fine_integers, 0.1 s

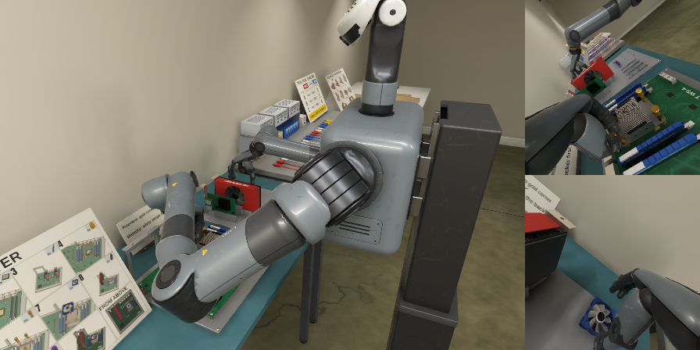R 584 -441 55, 0 1 -100, 100 -5 0, 76, tips 17 0 123, 28 93 125, 6 93 125, -13 41 67. L 517 5 80, 1 1 -100, -1 100 1, 5, tips 17 -35 123, 24 -56 125, 6 -57 124, -13 -41 58. Base. Camera -33 741 702, 37 -83 -43, -91 -41 0
58414,-44146,5466,-22704,-21628,-50,7575,1666,47,12340,2775,9262,12493,560,9282,12450,-1313,4061,6698,51662,533,7978,-90,31363,94,493,1737,-3545,12294,2433,-5639,12484,560,-5738,12421,-1338,-4124,5798,0,0,0

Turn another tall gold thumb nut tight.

58452,-44161,5440,-22697,-21622,-44,7583,1635,46,12405,2768,9282,12491,560,9301,12451,-1316,4065,6703,51775,718,7963,7385,30559,78,0,1822,-4913,11837,2332,-4728,12180,560,-5005,12112,-1336,-4210,5623,1,1,5
